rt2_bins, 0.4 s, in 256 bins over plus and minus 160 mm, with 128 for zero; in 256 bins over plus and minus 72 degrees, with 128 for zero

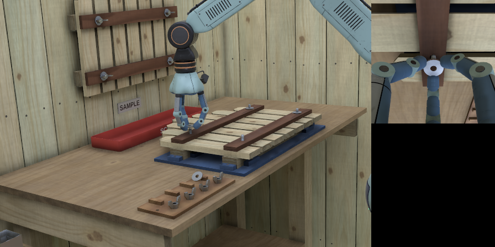R 510 126 93, -1 0 -100, -79 61 1, 22, tips 0 -19 146, 17 10 147, -16 10 146. Base. Camera -211 1445 467, 47 -85 -24, -88 -47 -6

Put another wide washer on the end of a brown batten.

0 128 126 123 128 128 128 241 128 128 128 128 128 128 128 128 128 128 128 128
